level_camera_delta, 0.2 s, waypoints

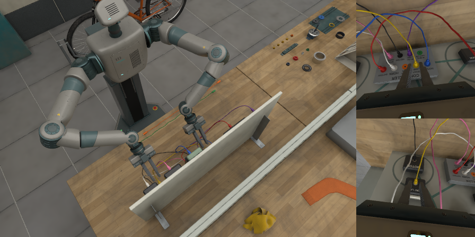R -152 1252 342, 43 70 -57, 80 0 60, 26. L 120 1345 563, 43 71 -55, 79 0 62, 26. Base. Camera 2341, -2 88 48, 100 3 0

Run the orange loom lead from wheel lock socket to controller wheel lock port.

R465475547500515500500 L462476556500488500500 B500500500
